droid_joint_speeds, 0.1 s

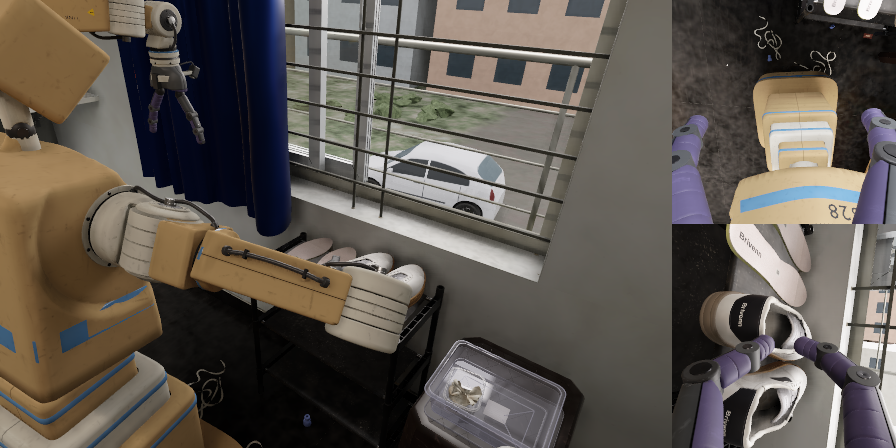R joints 73 82 -106 124 11 -21 83, 464 -331 660, 80 34 -50, 52 3 85, 16, tips 0 -16 146, 0 16 146. L joints 166 -13 -141 72 -32 81 -81, 405 55 962, 0 0 -100, 0 -100 0, 126, tips 0 75 146, 0 -74 147. Torso joints 247. Base. Camera -280 -716 1268, 78 40 -48, 47 -88 3

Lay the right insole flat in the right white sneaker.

[-0.54, -0.46, -0.14, -0.30, 1.03, 0.58, -0.44, 0.88, 0.000, 0.000, 0.000, 0.000, 0.000, 0.000, 0.00, 0.00, 0.00, 0.00, 0.00, 0.00, 0.00, 0.00, 0.000, 0.000, 0.000, 0.000, 0.000, 0.000, 0.000, 0.000, 0.000, 0.00]
